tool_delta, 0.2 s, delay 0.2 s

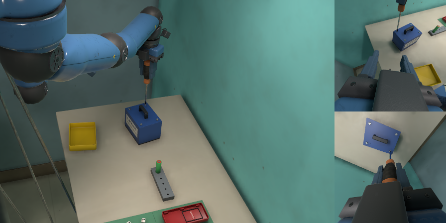R -1 833 1249, 0 100 0, -86 0 50, 30. L -206 866 1308, 82 56 -10, -19 10 -98, 55. Base. Camera 1076, 5 63 78, 100 -9 0

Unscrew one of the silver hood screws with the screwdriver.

R500500491500500538470 L500499500 B500500500
